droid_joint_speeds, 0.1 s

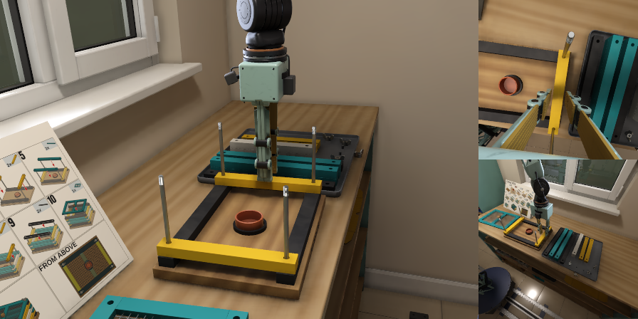R joints 15 44 117 0 18 -47, 686 -172 93, 0 0 -100, 53 -85 0, 38. Torso joints 252. Base. Camera -1 492 492, 71 -60 -37, -66 -75 -5

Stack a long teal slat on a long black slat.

[0.00, -0.27, -0.04, 0.00, 0.31, 0.00, 0.78, 0.000, 0.000, 0.000, 0.00]
